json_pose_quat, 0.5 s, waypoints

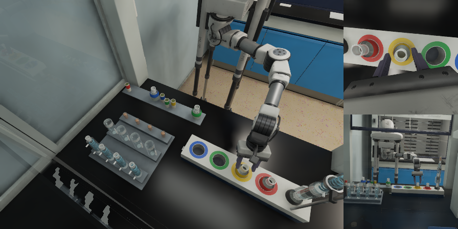R 830 384 138, 33 11 -94, 31 -95 0, 52. Base. Camera 1169 265 862, -47 -32 -82, -51 86 -4
{"arm": {"position": [0.830, 0.384, 0.138], "rotation": [0.027, -0.972, -0.156, -0.175], "gripper": 0.052}, "base": [0.000, 0.000, 0.000]}

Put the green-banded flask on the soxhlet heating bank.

{"arm": {"position": [0.791, 0.326, 0.171], "rotation": [0.023, -0.975, -0.135, -0.176]}}
